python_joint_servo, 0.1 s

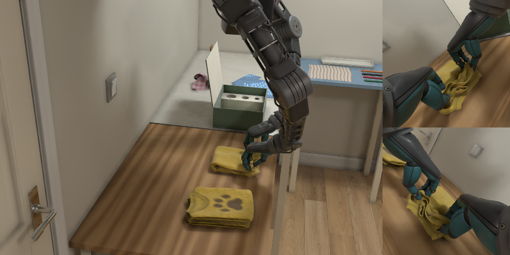R joints -41 20 -64 75 73 52 -61, -61 -37 31, 19 7 -98, 92 33 20, 2, tips 16 36 124, 21 53 126, 5 54 124, -13 48 122. L joints -43 26 -62 78 69 48 -59, -66 70 30, 18 -9 -98, -89 40 -20, 0, tips 17 -47 120, 16 -62 125, 3 -59 125, -12 -55 122. Torso joints 633. Base. Camera -72 1683 965, 14 -89 -44, -99 -16 2
right.servo_j([-0.717, 0.355, -1.113, 1.302, 1.275, 0.910, -1.058])
right.gripper.move(0.002)
right.move_thumb(0.016, 0.036, 0.124)
right.move_index(0.021, 0.053, 0.126)
right.move_middle(0.005, 0.054, 0.124)
right.move_ring(-0.013, 0.048, 0.122)
left.servo_j([-0.742, 0.446, -1.076, 1.353, 1.211, 0.840, -1.022])
left.gripper.move(0.000)
left.move_thumb(0.017, -0.047, 0.120)
left.move_index(0.016, -0.062, 0.125)
left.move_middle(0.003, -0.059, 0.125)
left.move_ring(-0.012, -0.055, 0.122)
torso.move(0.633)
base.move(0.000, 0.000, 0.000)

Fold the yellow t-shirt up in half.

right.servo_j([-0.734, 0.370, -1.106, 1.342, 1.281, 0.906, -1.080])
right.gripper.move(0.000)
right.move_thumb(0.020, 0.075, 0.103)
right.move_index(0.019, 0.028, 0.113)
right.move_middle(0.005, 0.044, 0.119)
right.move_ring(-0.013, 0.047, 0.121)
left.servo_j([-0.765, 0.463, -1.065, 1.401, 1.221, 0.832, -1.051])
left.move_thumb(0.019, -0.069, 0.107)
left.move_index(0.020, -0.038, 0.115)
left.move_middle(0.005, -0.050, 0.120)
left.move_ring(-0.012, -0.054, 0.121)
